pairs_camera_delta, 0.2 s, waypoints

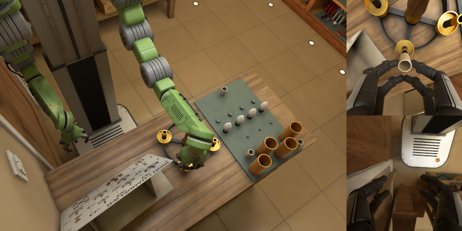R -495 140 1392, -8 48 87, 80 -49 35, 70, tips 18 -43 147, 18 43 147, -18 43 147, -18 -43 147. L 64 191 1082, -8 47 88, 99 -3 11, 21, tips 18 20 146, 18 -18 146, -18 -6 143, -18 6 143. Base. Camera 2029, 8 -47 -88

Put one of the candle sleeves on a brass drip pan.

R: position x=+0 y=+0 z=+0 grip=+1 thumb thumb_x=+0 thumb_y=+0 thumb_z=+0 index index_x=+0 index_y=+0 index_z=+0 middle middle_x=+0 middle_y=+0 middle_z=+0 ring ring_x=+0 ring_y=+0 ring_z=+0 | L: position x=-1 y=-2 z=+2 grip=-16 thumb thumb_x=+0 thumb_y=-11 thumb_z=-4 index index_x=+0 index_y=+16 index_z=-6 middle middle_x=+0 middle_y=+5 middle_z=-2 ring ring_x=+0 ring_y=-5 ring_z=-2 | base forward=+0 left=+0 turn_left=+0.0
